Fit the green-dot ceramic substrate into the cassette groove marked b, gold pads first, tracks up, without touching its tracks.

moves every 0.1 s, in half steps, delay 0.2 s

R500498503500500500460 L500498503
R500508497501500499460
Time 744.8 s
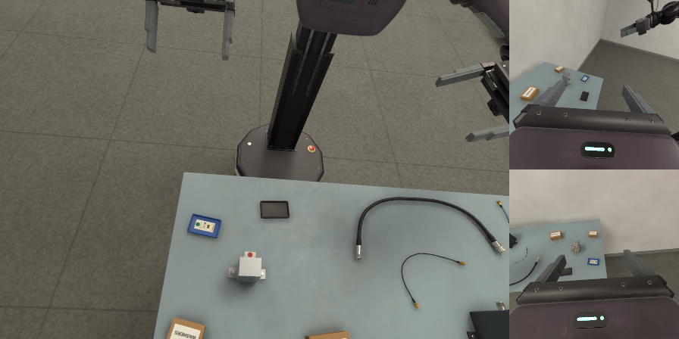C560 R480577347498556417400500502110e448547471 L597581333406530485481491598110e689594406

R501524489504502499460
R503548476508504501500 L501500501
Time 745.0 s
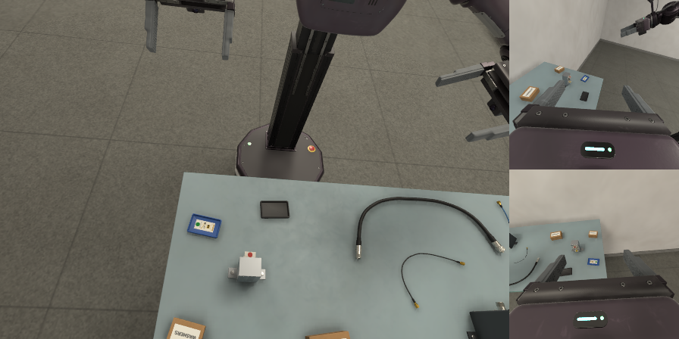C560 R480578346498557418400501503110e448547470 L597581333406530485481491598110e689594406

R504568462513504499500
R504582454514504498460
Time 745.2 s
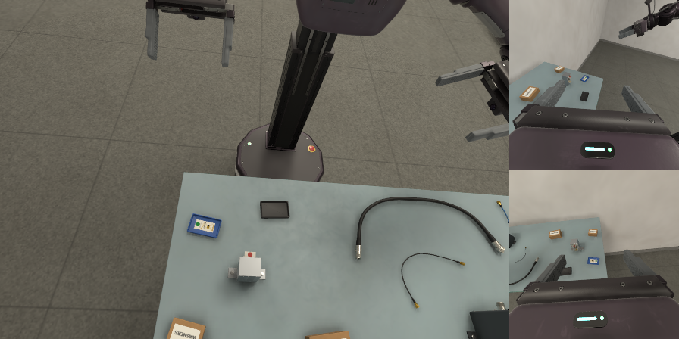C560 R480583343497559419400501504099e445548464 L597581333406530485481491598110e689594406

R506588452514506498468
R506588455516506500500
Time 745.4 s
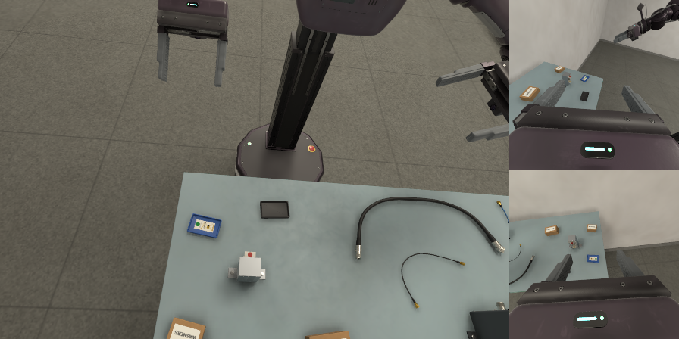C560 R481592338497564423400501505070e442551454 L597581333406530485481491598110e689594406

R506588455516506500500
R506588455516506500500
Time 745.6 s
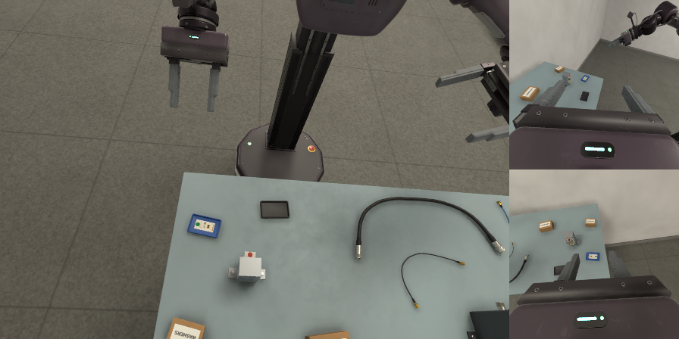C560 R481602332495568427400501508052e440559443 L597581333406530485481491598110e689594406

R504588454517506498500
R506586452514504498500
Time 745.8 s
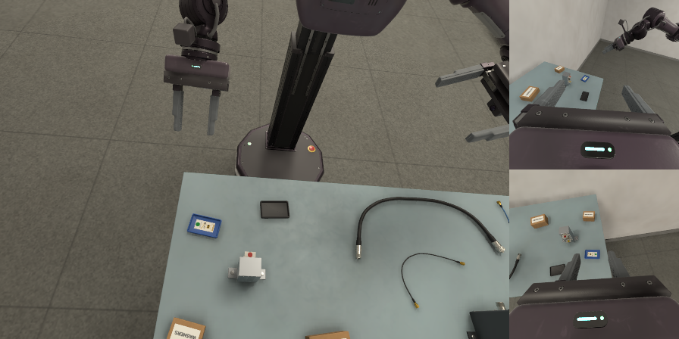C560 R482615325494574433401501510052e440568433 L597581333406530485481491598110e689594406

R506588452513504499500e527562434
R506586452513506499500e531552432
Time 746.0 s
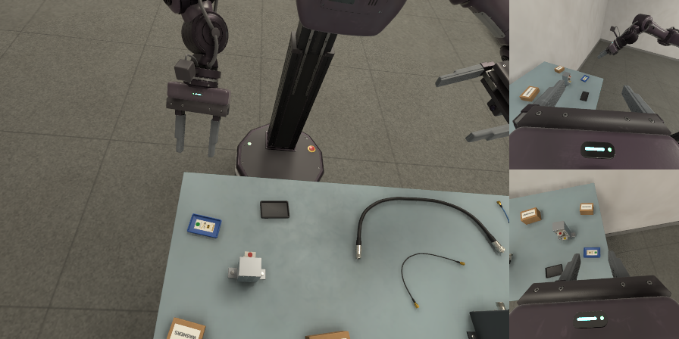C560 R483625320494578437401501512052e442576425 L597581333406530485481491598110e689594406

R506584452513506499500e534550438
R506584452513504499500
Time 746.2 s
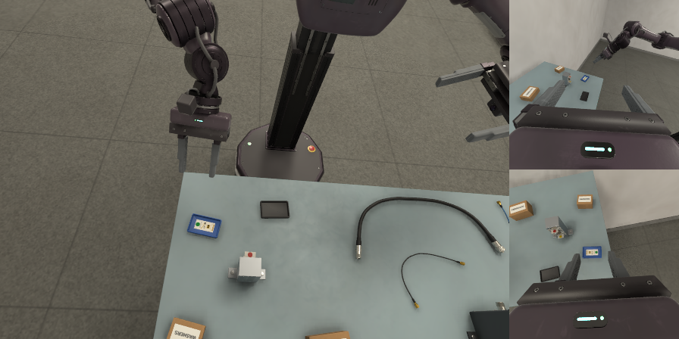C560 R483633315493580441401501514052e446582418 L597581333406530485481491598110e689594406

R506588452511504498500
R504586454510504499500
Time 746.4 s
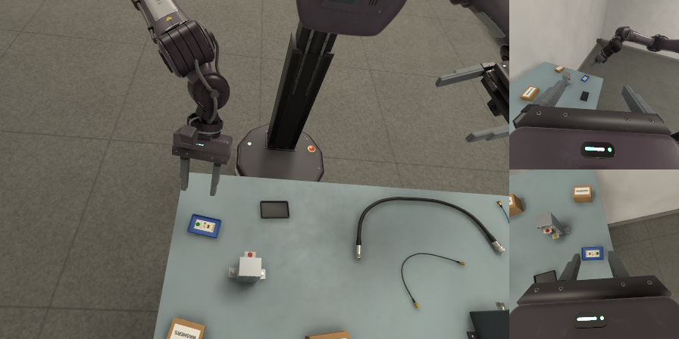C560 R484643310492584446401500515052e450588412 L597581333406530485481491598110e689593406

R504582459510504499500
R502568472
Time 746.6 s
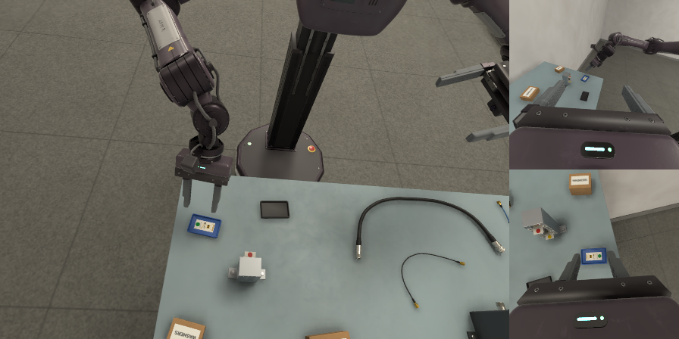C560 R485653304492586450401500517052e454592406 L597581333406530485481491598110e689593407

R499550487500502500500
R497526500
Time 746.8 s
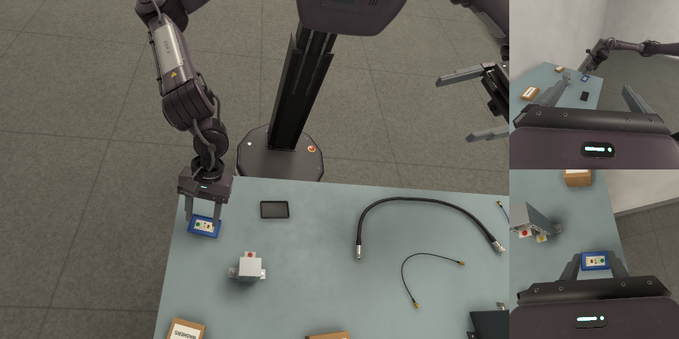C560 R485662301491588453402500518052e458595403 L597581333406530485481491598110e689593407

R499506501
hold
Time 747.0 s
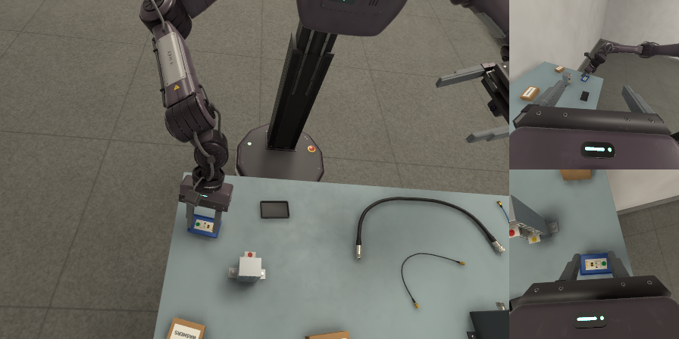C560 R485666300491587452402500518052e459596403 L597581333406530485481491598110e689593407

hold
hold
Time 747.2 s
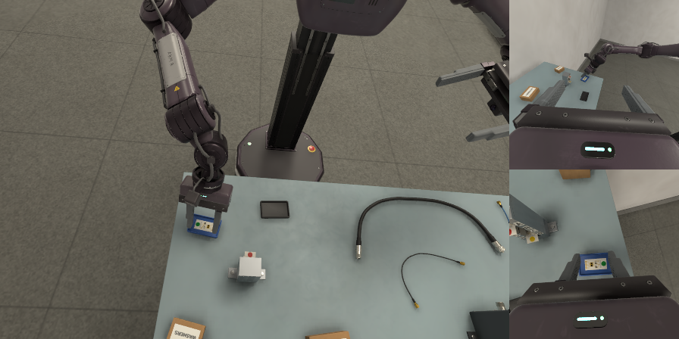C560 R485666300491587452402500518052e459596403 L597581333406530485481491598110e689593407

hold
hold
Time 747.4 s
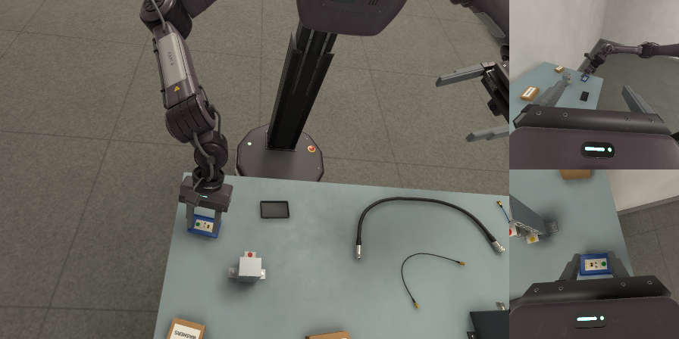C560 R485666300491587452402500518052e459596403 L597581333406530485481491598110e689593407

R498494504
hold
hold
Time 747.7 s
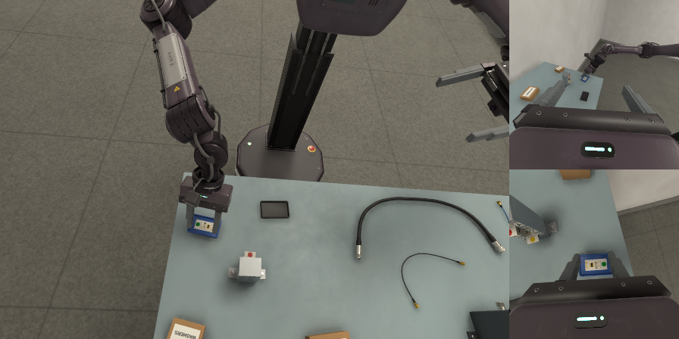C560 R485665300491587452402500518052e459596403 L597581333406530485482491598110e689593407

R501502501
R501514501
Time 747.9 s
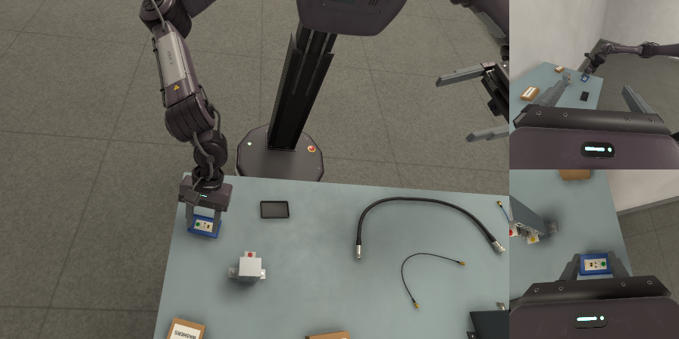C560 R485665300491587452402500518052e459596403 L597581333406530485482491598110e689593407

R500526500
R500526500501500499500
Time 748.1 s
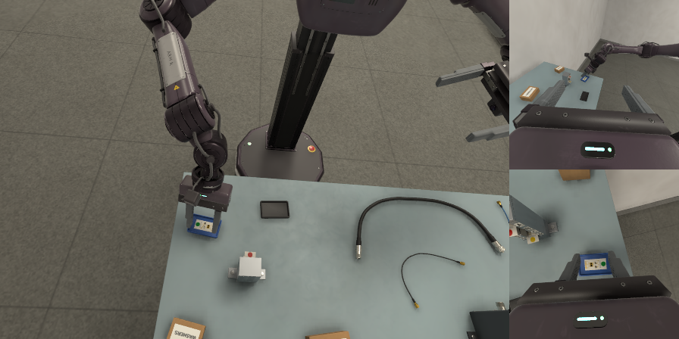C560 R485667300491587452402500518052e459597403 L597581333406530485481491598110e689593407

R499522501
R499516501
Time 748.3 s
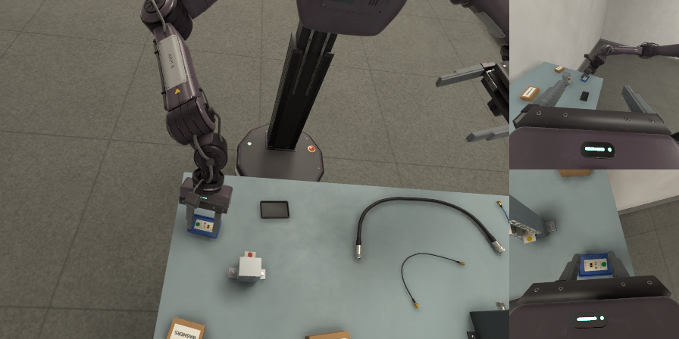C560 R485670300492588453402500518052e460598402 L597581333406530485481491598110e689593407

R500512503
R500506503
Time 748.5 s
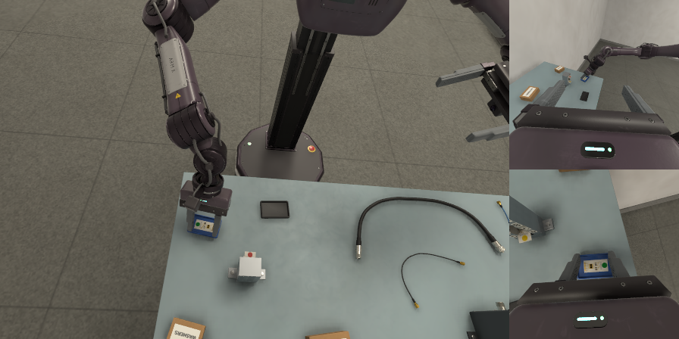C560 R485672300492588453402500518052e460598402 L597581333406530485481491598110e689593407

hold
hold
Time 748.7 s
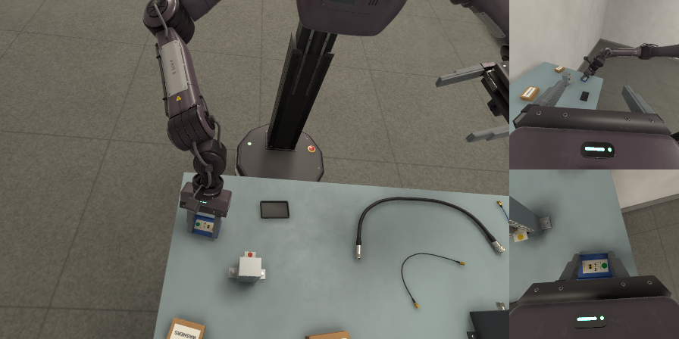C560 R485673300492588453402500518052e460598402 L597581333406530485482491598110e689593407

R500500503500500500497
hold
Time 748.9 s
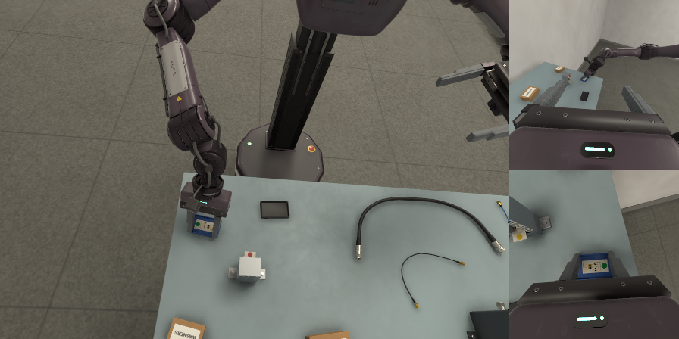C560 R485673300491588453402500518052e460599402 L597581333406530485481491598110e689593407

hold
R500500503500500500497
hold
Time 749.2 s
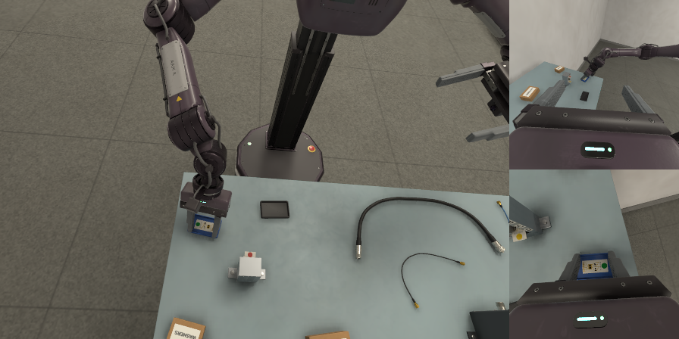C560 R485673300491588453402500518050e460599403 L597581333406530485481491598110e689593407

R501500501500500500497
R501498501
R500486500
R501470499500504500500
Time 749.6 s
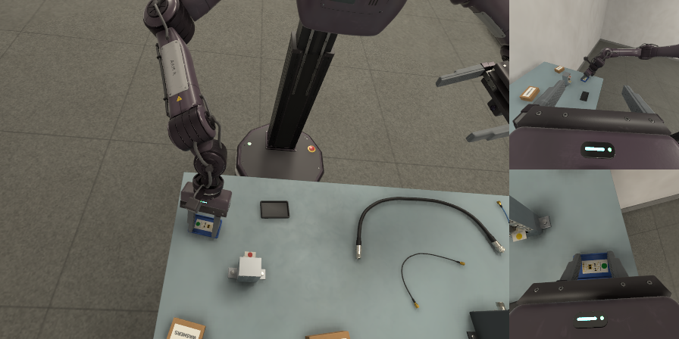C560 R485673300491588453402500518049e460599402 L597581333406530485482491598110e689593407

R509462492500512500500
R518464487500522500500
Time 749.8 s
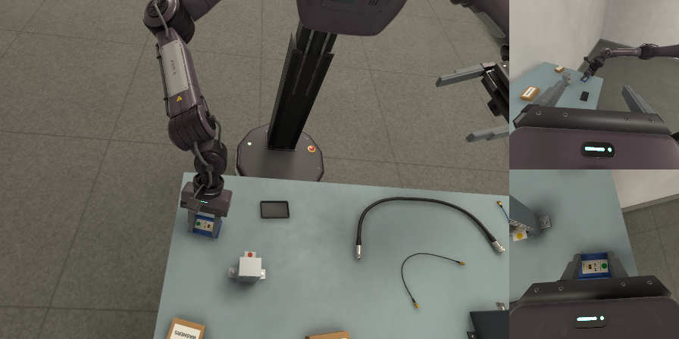C560 R485671300491588453402500519049e460598402 L597581333406530485481491598110e689593407

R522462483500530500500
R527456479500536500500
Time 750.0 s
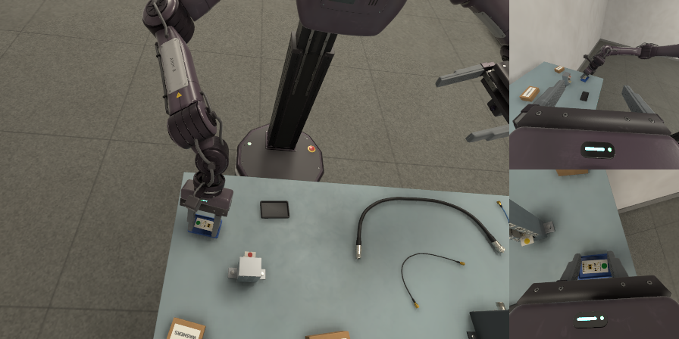C560 R487666298487588454404500527049e462598399 L597581333406530485482491598110e689593407

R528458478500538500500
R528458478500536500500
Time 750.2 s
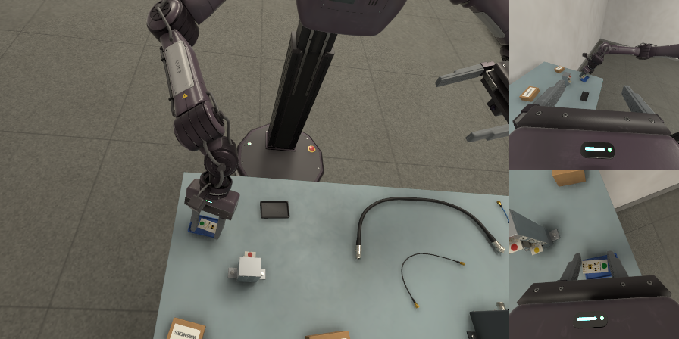C560 R490662296481588456408500540049e467598394 L597581333406530485481491598110e689593407

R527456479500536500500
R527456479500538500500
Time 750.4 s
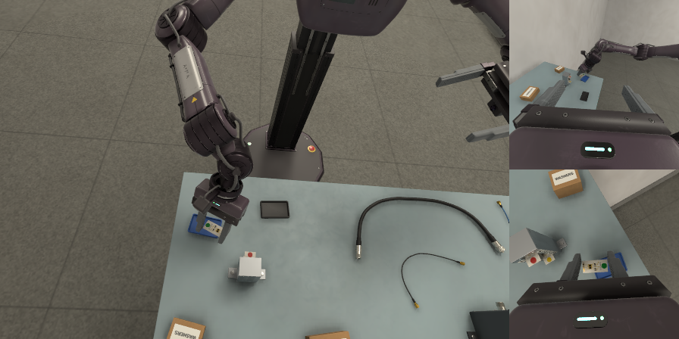C560 R493657293475588459415500553049e473598389 L597581333406530485481491598110e689593407

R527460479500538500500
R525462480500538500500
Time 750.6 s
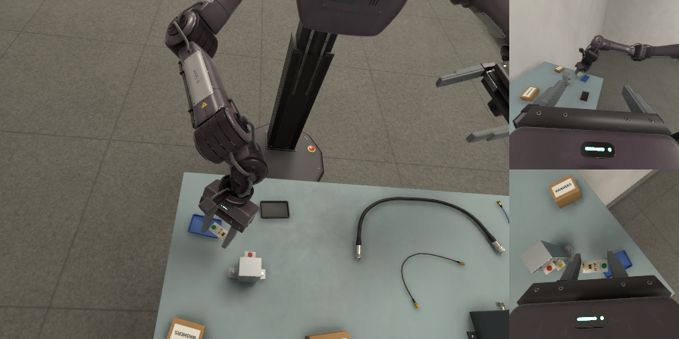C560 R496652290470588463424501564049e480597383 L597581333406530485481491598110e689593407

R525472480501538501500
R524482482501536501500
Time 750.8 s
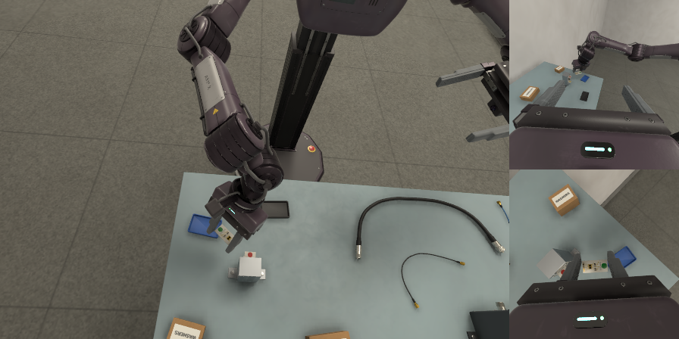C560 R498649288466588467431501572049e488594377 L597581333406530485481491598110e689593407

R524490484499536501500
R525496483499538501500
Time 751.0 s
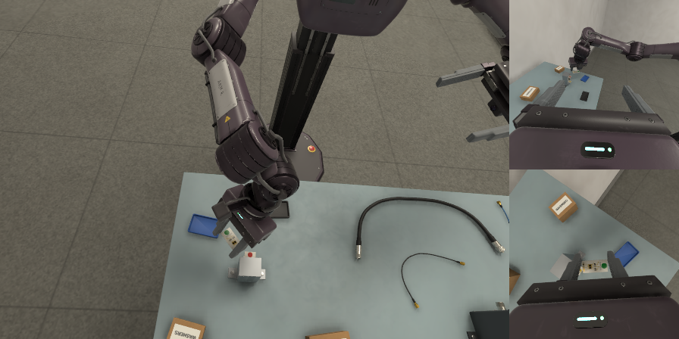C560 R501647285461588473442500582049e497590373 L597581333406530485481491598110e689593407

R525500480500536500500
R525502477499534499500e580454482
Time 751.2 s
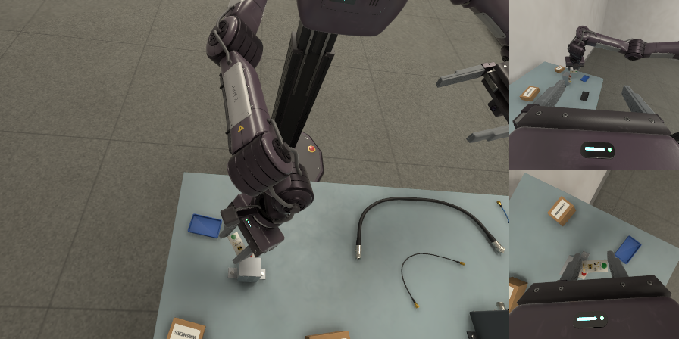C560 R504646283457588478455500589049e505585369 L597581333406530485481491598110e689593407

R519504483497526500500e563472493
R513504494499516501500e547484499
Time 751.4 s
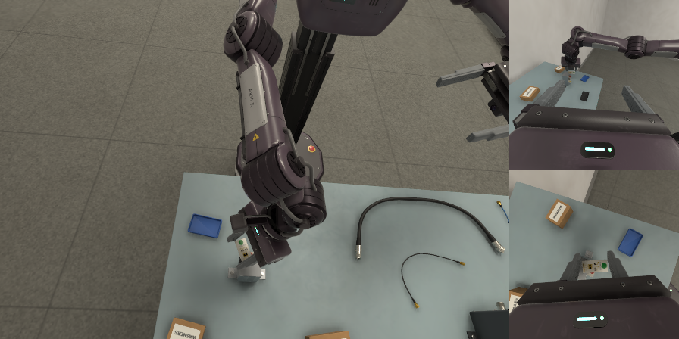C560 R507646280455588485468500595049e514579367 L597581333406530485481491598110e689593407

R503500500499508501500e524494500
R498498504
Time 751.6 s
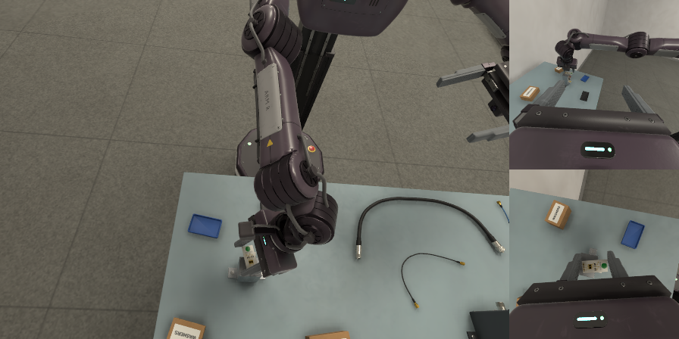C560 R509647278453588489476500597049e519577367 L597581333406530485481491598110e689594407

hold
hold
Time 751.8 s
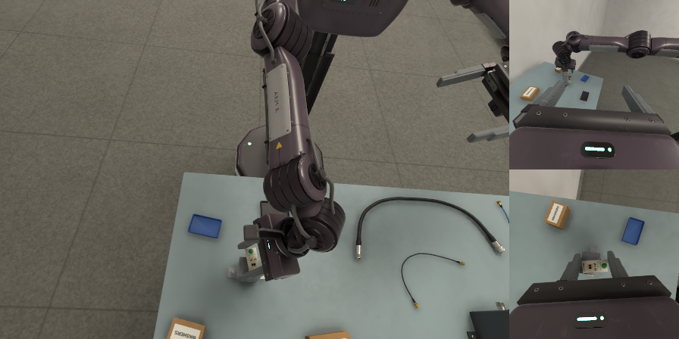C560 R510647278453587490479500598049e520577367 L597581333406530485481491598110e689594407

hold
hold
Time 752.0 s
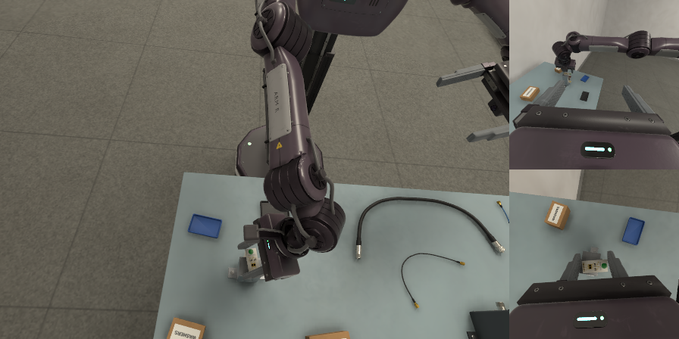C560 R510647278453587490479500598049e520577367 L597581333406530485482491598110e689594407

R497500508500500494500
R495502507502500487500e487508501
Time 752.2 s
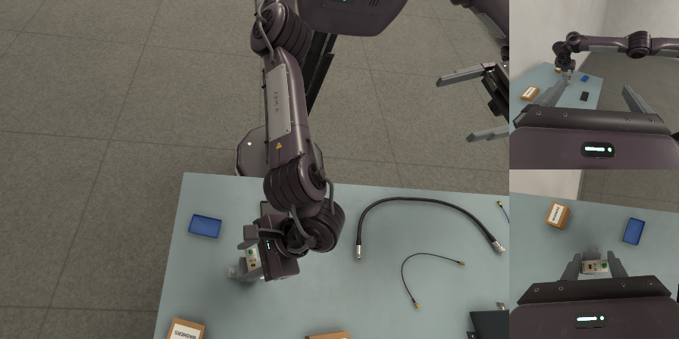C560 R510648278453588490478500598049e520577367 L597581333406529485482491598110e689594407

R494504505504500483500e483514502
R495506507503500482500e481516503
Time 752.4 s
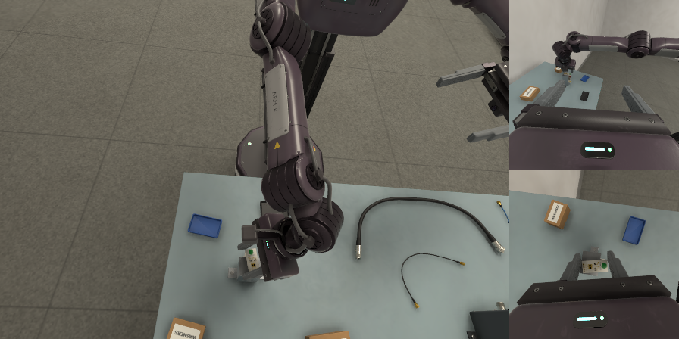C560 R510648277458590491478500598049e518578367 L597581333406530485481491598110e689594407

R497506508502500485500e486510502
R497506508502498487500e497508503
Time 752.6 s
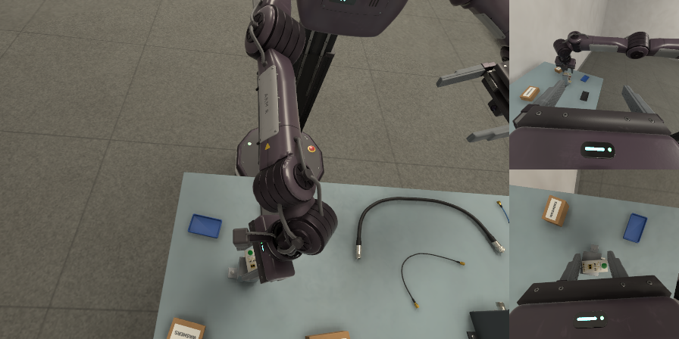C560 R509649277464593492479500598049e516579367 L597581333406530485482491598110e689594406

R498504507e499506501
R497506508500500497509e501508501
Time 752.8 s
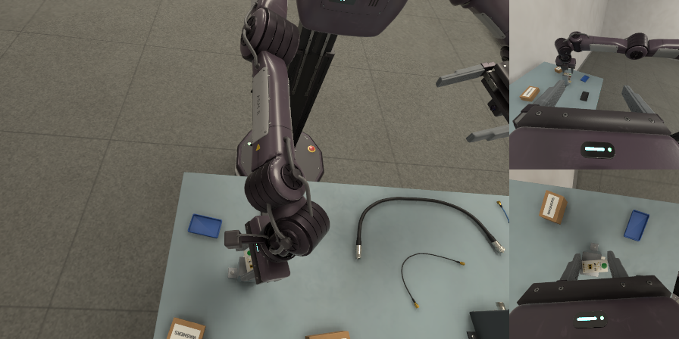C560 R509650277467594493478500598049e514580367 L597581333406530485482491598110e689594407

Re504506502
hold
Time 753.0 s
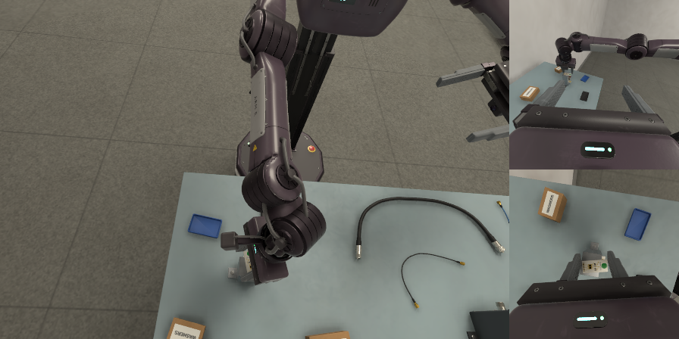C560 R509651277468595493478500598049e514581368 L597581333406530485482491598110e689594407

hold
hold
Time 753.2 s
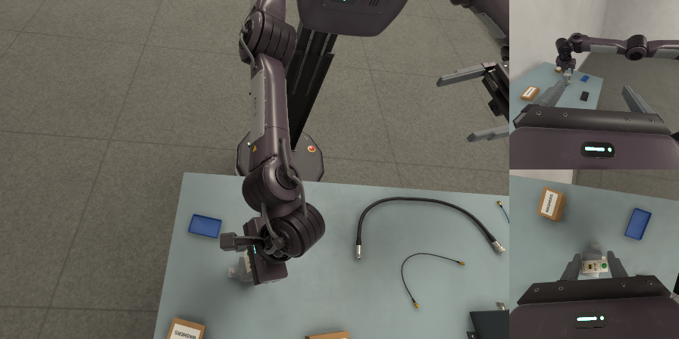C560 R509651277468595493478500598058e514582368 L597581333406529485482491598110e689593407

hold
hold
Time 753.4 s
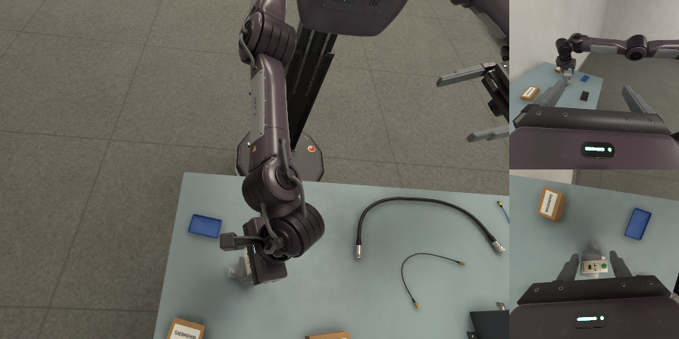C560 R509651277468595493478500598058e514582368 L597581333406530485482491598110e689594407

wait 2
R499484508499498501500e494510502
R499474508499494501500e487524506
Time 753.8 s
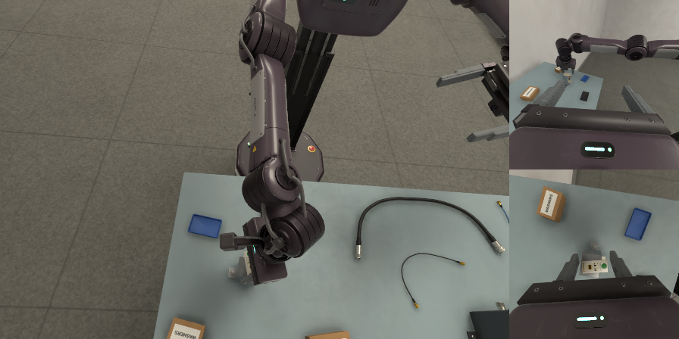C560 R509651277468595493478500598058e514582368 L597581333406530485482491598110e689594407

R498482513498484504500
R499492514497474505500
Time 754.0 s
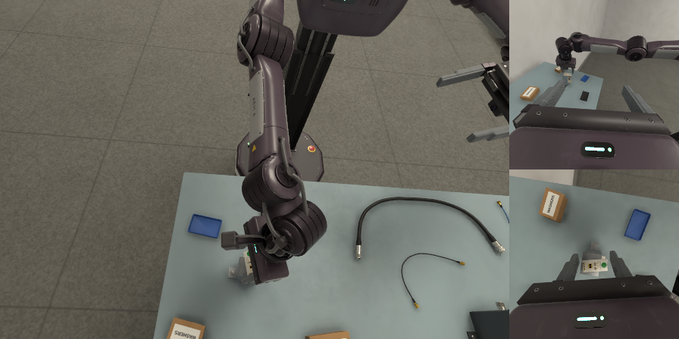C560 R509648277468594492476500597058e512585369 L597581333406530485481491598110e689594407

R501498513497468505500
R501498513497466508500
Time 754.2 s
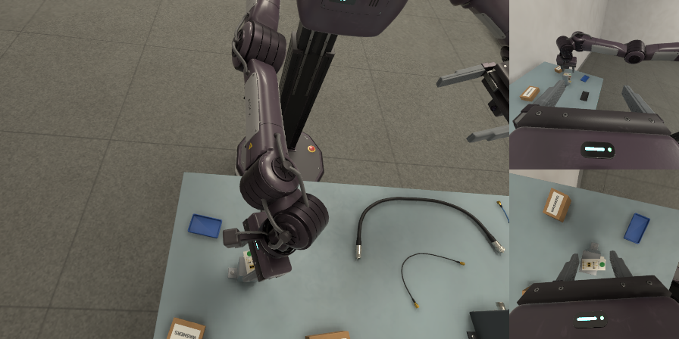C560 R509647278467593487466501594058e509590370 L597581333406530485482491598110e689594407

R501498513497466508500
R501498513495466507475
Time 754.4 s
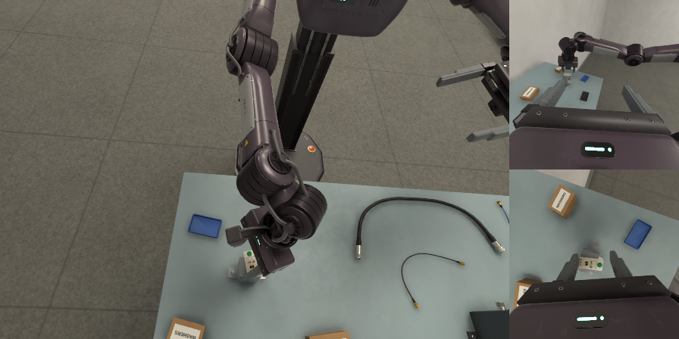C560 R510647279466592481454501589058e506594372 L597581333406530485482491598110e689594407

R502498511495466507500
R502498511495466507500
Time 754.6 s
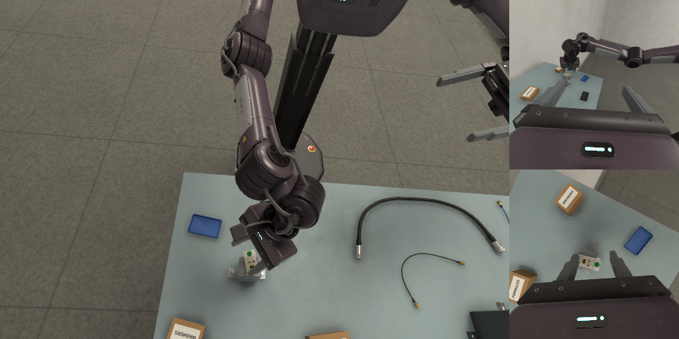C560 R510647280466591475443501582058e503598375 L597581333406530485482491598110e689594407

R501498510494466505500
R501498510494464505500
